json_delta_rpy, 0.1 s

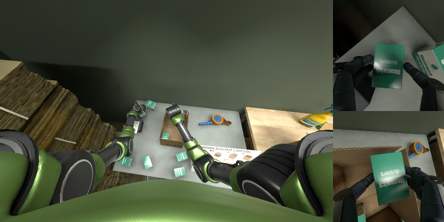R 524 -100 235, 29 -53 -79, -26 -84 47, 53, tips 0 -36 145, 12 34 147, -12 34 147. L 650 256 86, 33 24 -91, 59 -81 0, 63, tips 0 40 145, 12 -40 147, -12 -40 147. Base. Head 0 60. Camera 102 1 1041, 50 0 -87, 0 -100 0

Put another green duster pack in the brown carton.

{"right": {"position": {"x": 1.4, "y": -2.4, "z": -17.4}, "grip": 0.30}, "left": {"grip": 0.43, "thumb": {"thumb_x": 0.0, "thumb_y": -1.1, "thumb_z": 0.0}, "index": {"index_x": 0.0, "index_y": 1.1, "index_z": 0.0}, "middle": {"middle_x": 0.0, "middle_y": 0.9, "middle_z": 0.0}}}
